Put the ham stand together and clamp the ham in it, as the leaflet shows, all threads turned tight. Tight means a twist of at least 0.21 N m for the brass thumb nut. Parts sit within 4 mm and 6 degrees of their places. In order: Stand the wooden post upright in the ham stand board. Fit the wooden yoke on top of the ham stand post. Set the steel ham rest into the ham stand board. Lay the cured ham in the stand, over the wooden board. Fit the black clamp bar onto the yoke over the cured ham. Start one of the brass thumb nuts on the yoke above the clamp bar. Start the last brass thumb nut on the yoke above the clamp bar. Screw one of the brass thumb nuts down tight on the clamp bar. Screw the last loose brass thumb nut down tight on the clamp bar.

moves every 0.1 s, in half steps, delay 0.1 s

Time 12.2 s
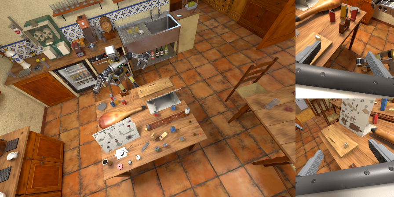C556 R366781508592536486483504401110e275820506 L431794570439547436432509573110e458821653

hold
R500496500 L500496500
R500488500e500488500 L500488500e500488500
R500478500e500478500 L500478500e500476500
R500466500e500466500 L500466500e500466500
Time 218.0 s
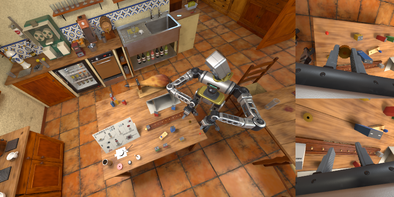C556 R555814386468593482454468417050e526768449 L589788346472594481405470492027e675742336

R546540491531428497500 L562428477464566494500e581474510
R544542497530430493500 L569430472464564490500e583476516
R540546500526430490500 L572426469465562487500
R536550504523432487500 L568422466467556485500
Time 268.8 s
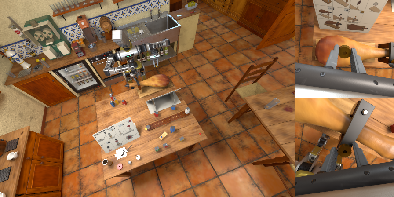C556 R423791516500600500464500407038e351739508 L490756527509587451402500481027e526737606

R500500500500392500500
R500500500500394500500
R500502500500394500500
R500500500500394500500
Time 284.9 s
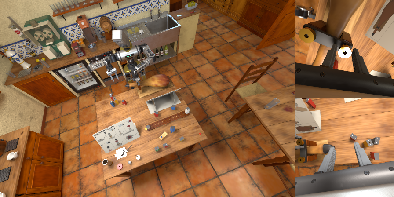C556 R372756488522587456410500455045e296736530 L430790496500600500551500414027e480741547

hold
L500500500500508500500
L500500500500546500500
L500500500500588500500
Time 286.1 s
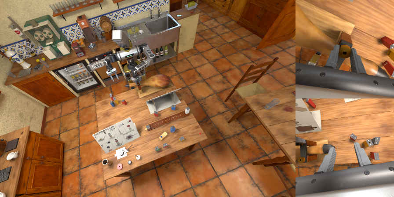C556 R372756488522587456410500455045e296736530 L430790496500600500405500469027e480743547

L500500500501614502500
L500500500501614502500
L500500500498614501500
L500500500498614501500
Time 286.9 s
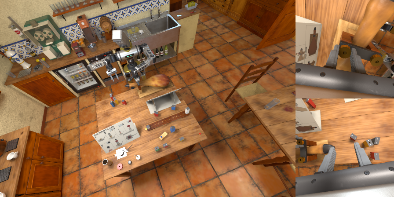C556 R372756488522587456410500455045e296736530 L430790496500600500478500598027e480744547

L500502500501616502500
L500500500500616500500
L500500500500614500500
L500502500500614500500
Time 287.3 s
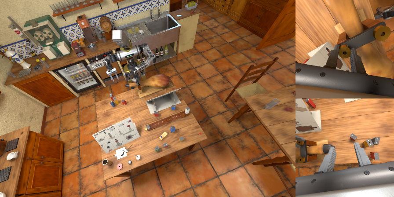C556 R372756488522587456410500455045e296736530 L430790496500600500559500581027e480745547

L500502500501614502500
L500502500500614500500
L500502500500614500500
L500502500500606500500
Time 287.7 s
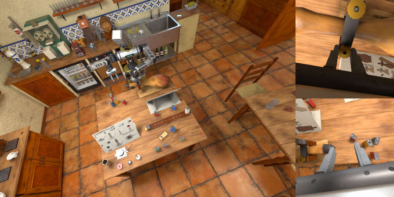C556 R372756488522587456410500455045e296736530 L430791496500600500599500511027e480745547

L500500500500568500500
L500500500500526500500
hold
hold
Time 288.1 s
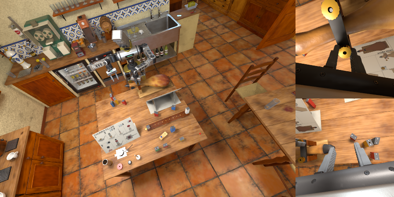C556 R372756488522587456410500455045e296737530 L430791496500600500598500481027e480745547

L500500500500500500511
hold
hold
hold
L500500500500492500500
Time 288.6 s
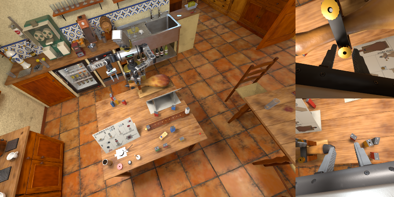C556 R372756488522587456410500455045e296736530 L430791496500600500598500481038e480745547

L500500500500456500500
L500500500500418500500
L500500500500398500500
L500500500500394500500
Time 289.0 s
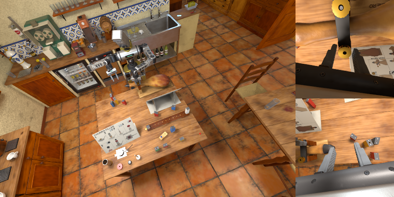C556 R372756488522587456410500455045e296736530 L430791496500600500598500521038e480745547

L500500500500392500500
L500500500500392500500
L500500500500394500500
L500500500500394500500
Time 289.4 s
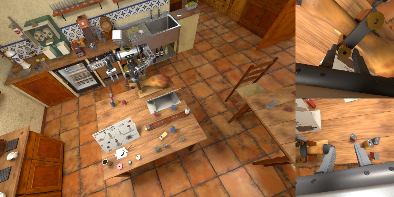C556 R372756488522587456410500455045e296736530 L430791496500600500554500584038e480745547

L500500500500392500500
L500500500500392500500
L500500500500394500500
L500500500500394500500
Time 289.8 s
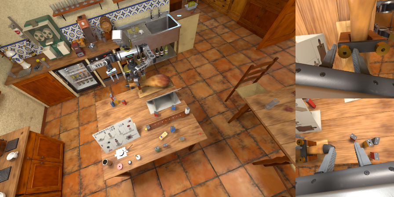C556 R372756488522587456410500455045e296736530 L430791496500600500489500599038e480745547

L500500500500392500500
L500500500500392500500
L500500500500394500500
L500500500500394500500
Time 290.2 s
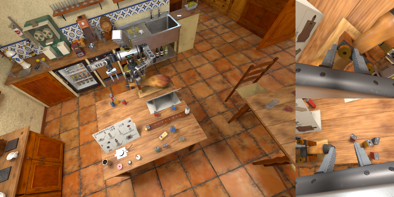C556 R372756488522587456410500455045e296736530 L430791496500600500416500554038e480744547

L500500500500394500500
L500500500500392500500
L500500500500392500500
L500500500500394500500
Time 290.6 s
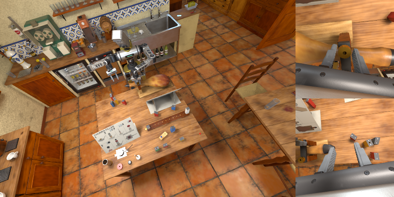C556 R372756488522587456410500455045e296736530 L430791496500600500402500479038e480743547

L500500500500394500500
L500500500500392500500
L500500500502392499500
L500500500502400499500
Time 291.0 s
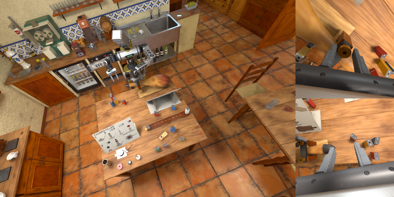C556 R372756488522587456410500455045e296736530 L430791496500600500438500422038e480743547

L500500500500438500500
L500500500500476500500
L500500500500496500500
hold
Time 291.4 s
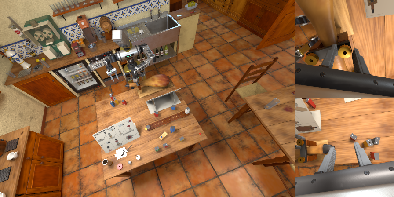C556 R372756488522587456410500455045e296736530 L430791496500600500481500402038e480742547

L500500500500502500462
hold
hold
hold
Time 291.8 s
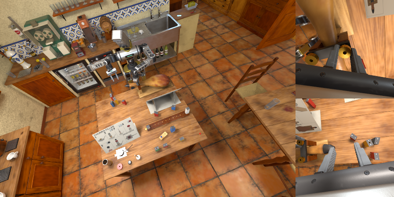C556 R372756488522587456410500455045e296736530 L430791496500600500481500402027e480742547

L500500500500506500500
L500500500500544500500
L500500500500584500500
L500500500500604500500
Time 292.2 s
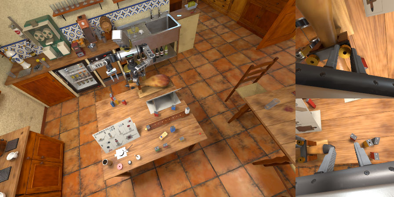C556 R372756488522587456410500455045e296736530 L430791496500600500460500408027e480743547

L500500500500608500500
L500500500500608500500
L500500500500608500500
L500500500501608502500
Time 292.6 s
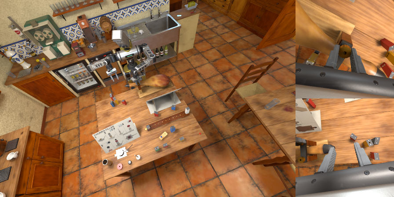C556 R372756488522587456410500455045e296736530 L430791496500600500411500454027e480743547

L500500500501608502500
L500500500498606501500
L500500500498608501500
L500500500501608502500
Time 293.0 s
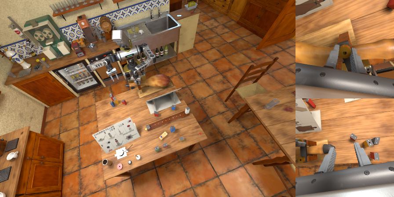C556 R372756488522587456410500455045e296736530 L430791496500600500405500531027e480744547

L500500500500608500500
L498500501500608500500
L498500501501608502500
L498500501501608502500
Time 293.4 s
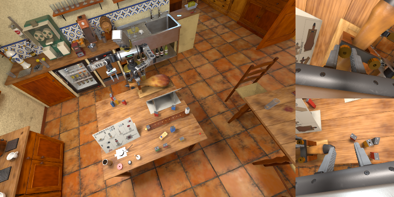C556 R372756488522587456410500455045e296736530 L430791496500600500464500593027e480745547

L498500501501608502500
L498500501500608500500
L498500501501608502500
L500500500501608502500
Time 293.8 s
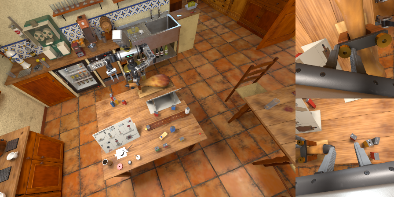C556 R372756488522587456410500455045e296736530 L430791496500600500541500591027e480745547

L498500501500608500500
L498500501500608500500
L500500500500608500500
L500500500500608500500
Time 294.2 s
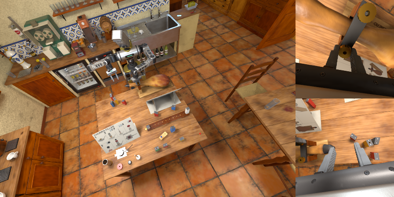C556 R372756488522587456410500455045e296736530 L430791496500600500594500535027e480745547

L500500500500608500500
L500500500500608500500
L500500500500600500500
L500500500500564500500
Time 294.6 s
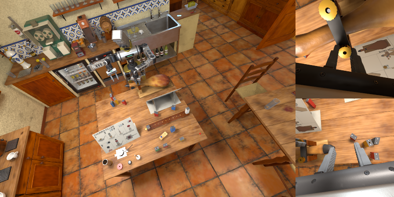C556 R372756488522587456410500455045e296736530 L430791496500600500591500458027e480746547

hold
hold
hold
L500500500500500500511
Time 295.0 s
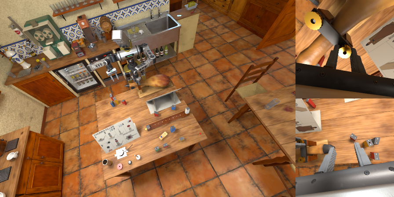C556 R372756488522587456410500455045e296736530 L430791496500600500581500442027e480746547

hold
hold
hold
L500500500500476500500
L500500500500434500500
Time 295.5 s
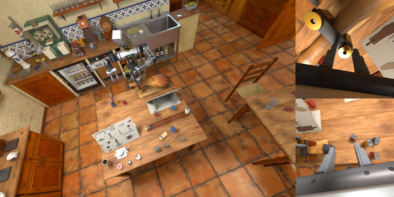C556 R372756488522587456410500455045e296736530 L430791496500600500582500443038e480746547

L500500500500404500500
L500500500500396500500
L500500500500394500500
L500500500500392500500
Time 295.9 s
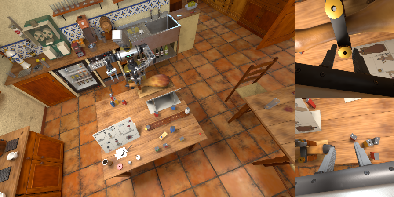C556 R372756488522587456410500455045e296736530 L430791496500600500600500498038e480746547

L501500502500392500500
L501500502500394500500
L500500500500394500500
L500500500500392500500
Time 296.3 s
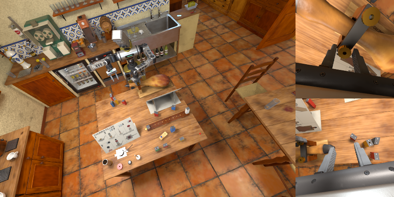C556 R372756488522587456410500455045e296736530 L430791496500600500572500569038e480745547

L500500500500392500500
L500500500500394500500
L500500500500394500500
L500500500500392500500
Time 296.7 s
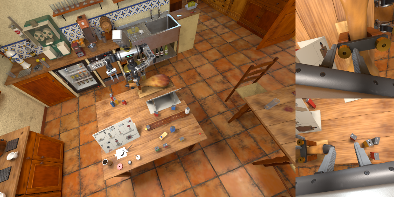C556 R372756488522587456410500455045e296736530 L430791496500600500492500600038e480745547

L500500500500392500500
L500500500500394500500
L500500500500394500500
L500500500500394500500
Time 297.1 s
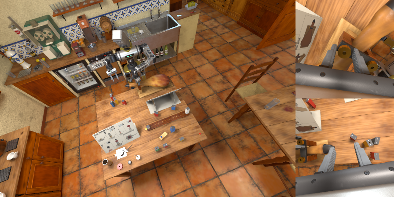C556 R372756488522587456410500455045e296736530 L430791496500600500424500565038e480744547

L500500500500392500500
L500500500500392500500
L500500500500394500500
L500500500500394500500
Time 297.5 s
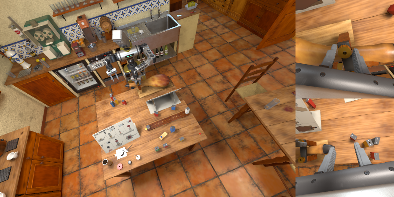C556 R372756488522587456410500455045e296736530 L430791496500600500400500492038e480744547

L500500500500392500500
L500500500502392499500
L500500500502394499500
L500500500500394500500
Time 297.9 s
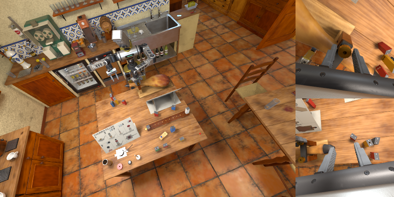C556 R372756488522587456410500455045e296736530 L430791496500600500435500424038e480743547

L500500500500394500500
L500500500500392500500
L500500500500416500500
L500500500500458500500
